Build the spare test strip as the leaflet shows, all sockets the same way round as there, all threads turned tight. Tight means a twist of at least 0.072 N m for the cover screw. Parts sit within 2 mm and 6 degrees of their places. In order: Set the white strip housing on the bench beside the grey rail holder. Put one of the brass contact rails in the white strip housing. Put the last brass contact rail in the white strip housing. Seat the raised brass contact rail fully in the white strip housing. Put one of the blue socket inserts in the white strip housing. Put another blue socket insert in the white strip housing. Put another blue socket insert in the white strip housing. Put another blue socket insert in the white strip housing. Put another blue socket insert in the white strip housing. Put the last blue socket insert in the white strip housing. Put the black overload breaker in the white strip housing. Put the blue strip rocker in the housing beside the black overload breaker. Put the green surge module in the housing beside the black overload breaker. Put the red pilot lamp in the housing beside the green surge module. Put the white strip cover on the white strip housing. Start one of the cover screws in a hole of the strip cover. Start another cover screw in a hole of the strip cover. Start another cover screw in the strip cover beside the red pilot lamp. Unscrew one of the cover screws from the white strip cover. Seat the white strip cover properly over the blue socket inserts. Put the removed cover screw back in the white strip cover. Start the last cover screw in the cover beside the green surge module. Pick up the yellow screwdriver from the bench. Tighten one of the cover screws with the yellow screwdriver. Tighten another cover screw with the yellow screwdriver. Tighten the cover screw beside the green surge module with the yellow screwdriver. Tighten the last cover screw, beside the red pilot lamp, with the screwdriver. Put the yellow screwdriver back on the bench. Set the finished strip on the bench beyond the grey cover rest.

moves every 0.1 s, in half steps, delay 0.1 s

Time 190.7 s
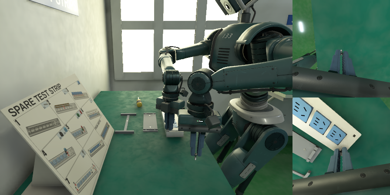C517 R526592432500600498578499438007e530523506 L539582370500600501401500512008e603509335

R499498498501454502500
R499498498503414500500
R500498500502436499500
R500498500500476500500
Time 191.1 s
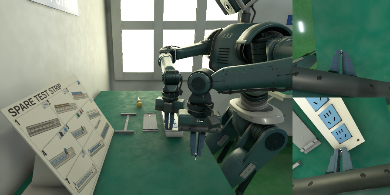C517 R525592432501600499596499471007e530522505 L539582370500600501401500512008e603509335

R498498501
hold
hold
R501502502
R501504502500500500510
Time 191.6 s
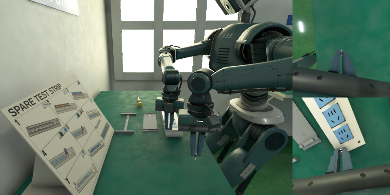C517 R525591432500600498597499475007e530521506 L539582370500600501401500512008e603509335

R500504500500500500508
hold
hold
hold
R500494500
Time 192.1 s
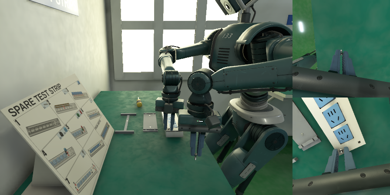C517 R525592432500600498597499475015e530522506 L539582370500600501401500512008e603509335

R500490500500508500500
R500492500500548500500
R501496502500592500500e501510502
R501500502498612501500
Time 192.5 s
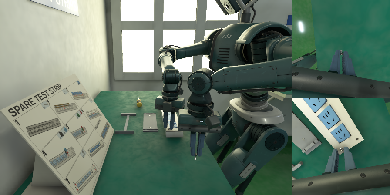C517 R525591432500600499588499452015e529521506 L539582370500600501401500512008e603509335

R500500500498616501500
R500500500498614501500
R502500499497616503500
R502500499496616501500
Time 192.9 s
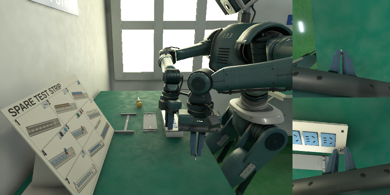C517 R525591432499600499521500402015e530523506 L539582370500600501401500512008e603509335

R500500500497616500500
R500500500498616501500
R500500500498616501500e505518496
R500500500498616501500
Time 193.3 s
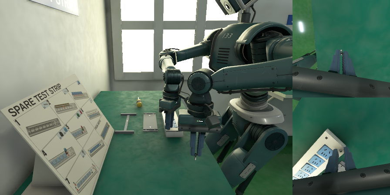C517 R526591432498600500439499421015e530525506 L539582370500600501401500512008e603509335

R500500500498608501500
R502500499498568501500
hold
hold
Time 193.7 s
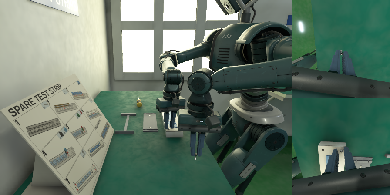C517 R526591432499600501404499472015e531528505 L539582370500600501401500512008e603509335

hold
R497500503497500497500
R497500505495500494500
R498504504
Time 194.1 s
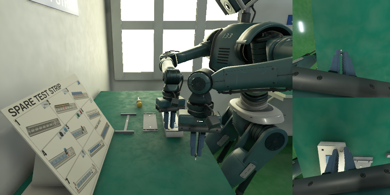C517 R525591433500600500404500472015e531529506 L539582370500600501401500512008e603509335

R501508502
hold
R500502500
R500502500500500500485
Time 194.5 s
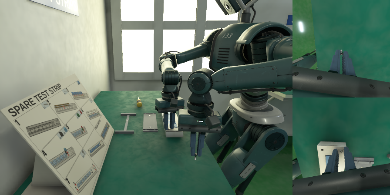C517 R525592433501600499404501472015e531530507 L539582370500600501401500512008e603509335

hold
R500500500
hold
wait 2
R500500500502458499500
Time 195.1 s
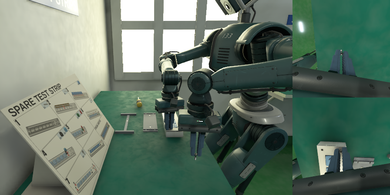C517 R525592433501600499404501472007e531530507 L539582370500600501401500512008e603509335

R500500500502418499500
R500500500502400499500
R500500500502406499500
R500500500500442500500
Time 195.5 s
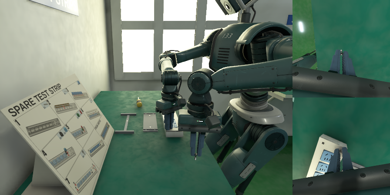C517 R525592433502600500428501430008e531528506 L539582370500600501401500512008e603509335

R500500500500478500500
hold
hold
R500500500500500500510
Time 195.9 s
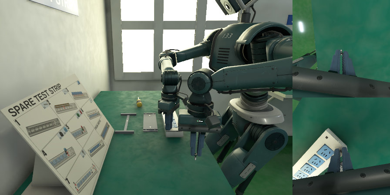C517 R525592433502600500449501414007e530527506 L539582370500600501401500512008e603509335

R500500500500500500508
hold
hold
hold
R500492500
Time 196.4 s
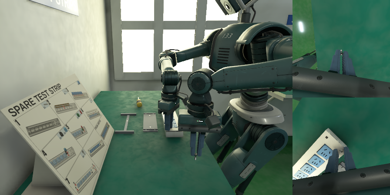C517 R525592433502600500449501414015e530527506 L539582370500600501401500512008e603509335

R500486500500500500540
R501490502500508500540
R502496506502518499537
R503500510502532499500
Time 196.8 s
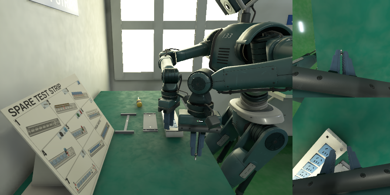C517 R526590433502600500445501416034e530526506 L539582370500600501401500512008e603509335

R506500513500544497500
R507500515502556496500
R509500516502564496500e500516518
R508502519502568496500
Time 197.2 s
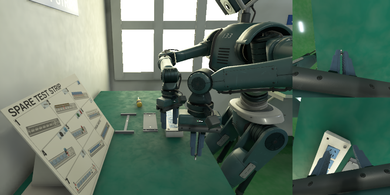C517 R527590436505600501419504441057e530527509 L539582370500600501401500512008e603509335

R508502519502568496500
R507500515503562497500
R506498513502552499500
R503500510502538499500
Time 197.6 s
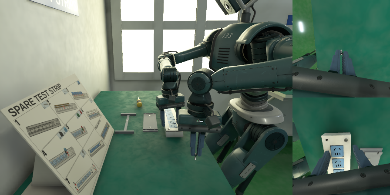C517 R529590440507600500401507485057e530530513 L539582370500600501401500512008e603509335

R502502506502524499500
R503504503
R501504502500502500500
R500504500
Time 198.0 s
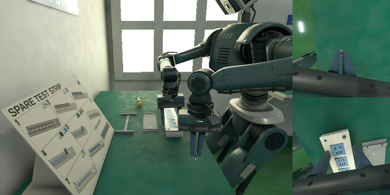C517 R529590441508600499400508500057e529531515 L539582370500600501401500512008e603509335

hold
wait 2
R500502500
R497504500
R497506500
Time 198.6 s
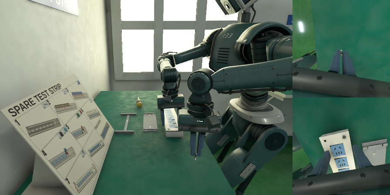C517 R529591441508600499400508500057e530531515 L539582370500600501401500512008e603509335

R500508500
hold
R500504500
R499502498500500500493
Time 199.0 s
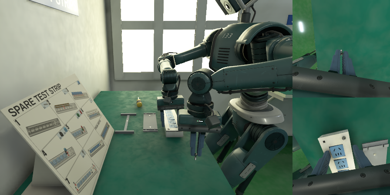C517 R529592441508600499400508500057e530532515 L539582370500600501401500512008e603509335

hold
hold
hold
R500498500499500498500
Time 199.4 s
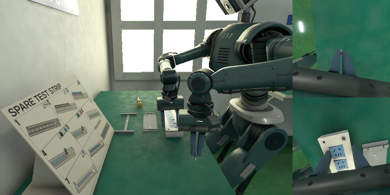C517 R529593441508600500400508500052e530532515 L539582370500600501401500512008e603509335

R500500500500500494500
R500502500499500490500
hold
hold
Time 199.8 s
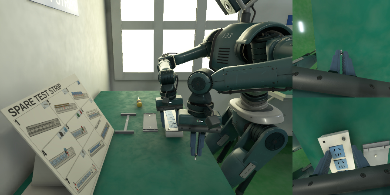C517 R529593441513599499401513500052e530532515 L539582370500600501401500512008e603509335

hold
hold
hold
hold
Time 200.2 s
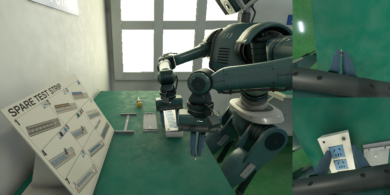C517 R529593441513599499401513500052e530532515 L539582370500600501401500512008e603509335

hold
R500504500
R500508500501500502500
R500508500500500503500
R500508500500500503500
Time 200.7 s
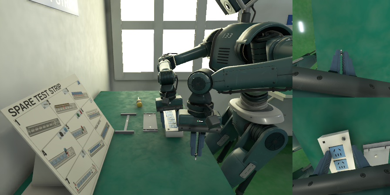C517 R529593441512599499401512500052e530533515 L539582370500600501401500512008e603509335

hold
hold
hold
R498506501501502504500
R498506501501502507500
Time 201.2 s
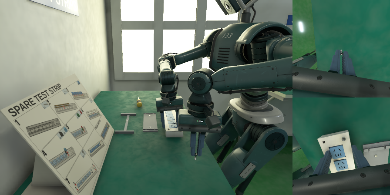C517 R529593441511599499401511500052e530532515 L539582370500600501401500512008e603509335

R498504501499500508500
R498502501499500508500
R498502501499500508500
R498502501501500507500
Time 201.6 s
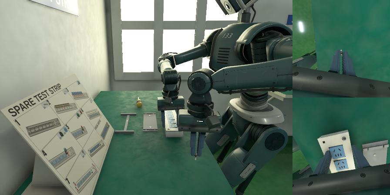C517 R529593441506600499400506500052e530532515 L539582370500600501401500512008e603509335

R496502501
hold
R498502501500500503500
hold
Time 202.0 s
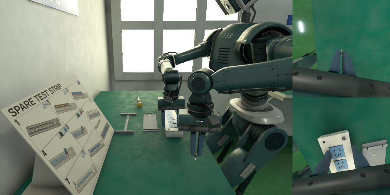C517 R529593441504600499400504500052e530531515 L539582370500600501401500512008e603509335

R498502501
hold
R498502501501500502506
hold
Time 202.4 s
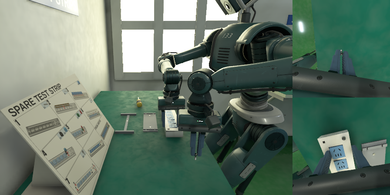C517 R529593441504600499400504500052e530531515 L539582370500600501401500512008e603509335

hold
R500502500
R500500500500500500500
R500494500499500496500
R502488499499500493500
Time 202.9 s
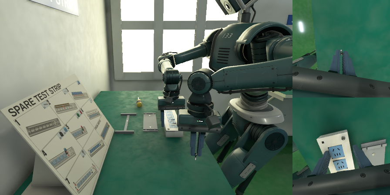C517 R528593441503600499400503500058e530531515 L539582370500600501401500512008e603509335

R502490499500500494500
hold
R500500500
hold
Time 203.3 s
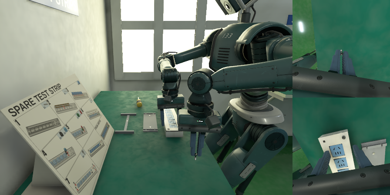C517 R529591441507600499400507500058e530531515 L539582370500600501401500512008e603509335

R500500503
R499500511
R501502523
R500502534
R499502540500500497500
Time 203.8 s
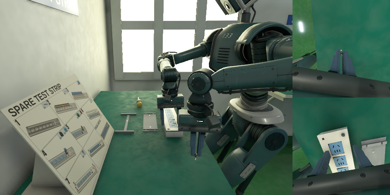C517 R529591443507600499400507500058e529531518 L539582370500600501401500512008e603509335

R498500535
R500500528
hold
R501500504
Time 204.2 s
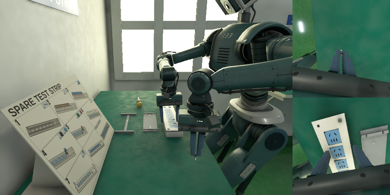C517 R529591451508600499400508500058e529531525 L539582370500600501401500512008e603509335

hold
hold
R500502500
R500504500
R502506499
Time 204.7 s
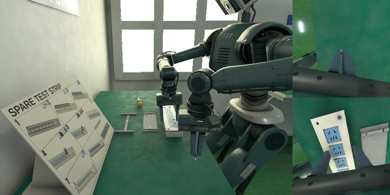C517 R529591452508600499400508500058e529531526 L539582370500600501401500512008e603509335

R500506500
R500504500
R500502500
R500502500500500500492
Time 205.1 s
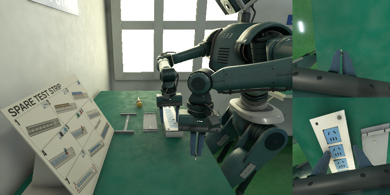C517 R529592451508600499400508500058e529532526 L539582370500600501401500512008e603509335

hold
hold
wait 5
R500498500
hold
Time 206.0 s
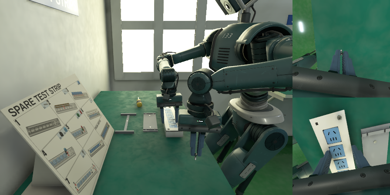C517 R529593451508600499400508500052e529532526 L539582370500600501401500512008e603509335

hold
R500500500499500496500
R500502500501500492500
R500504500
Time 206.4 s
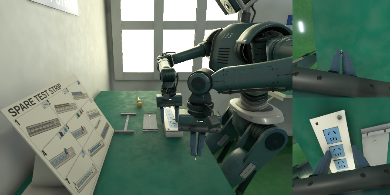C517 R529593451509600499400509500052e529532526 L539582370500600501401500512008e603509335

R500506500500500500500
R502508499
R500508500500500503500
hold
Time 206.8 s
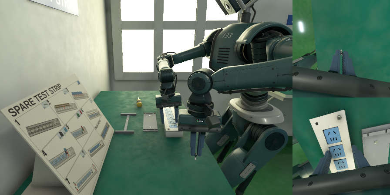C517 R529593451511599499401511500052e529532525 L539582370500600501401500512008e603509335

hold
hold
R500506500500500503500
R500504500500500506500
R500502500499500508500
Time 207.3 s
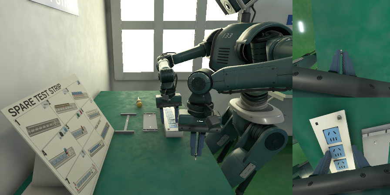C517 R529593451510599499401510500052e529532525 L539582370500600501401500512008e603509335

R497502500499502508500
R497500500499500508500
R497500500501500507500
hold
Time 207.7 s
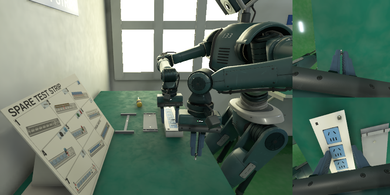C517 R529593451505600499400505500052e529531526 L539582370500600501401500512008e603509335

R498500501500500503500
hold
hold
R498500501501500504500
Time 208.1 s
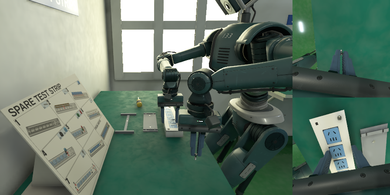C517 R529593451504600499400504500052e529531526 L539582370500600501401500512008e603509335

hold
R500500500500500503500
R500500500500500503506
hold
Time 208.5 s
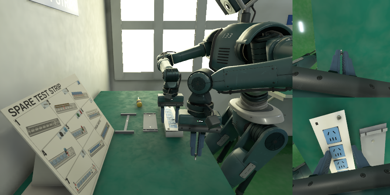C517 R529593451502600499400502500052e529531526 L539582370500600501401500512008e603509335

R502500499502500499500
R502494499499500493500
R502488499499500490500
R500492500499500493500
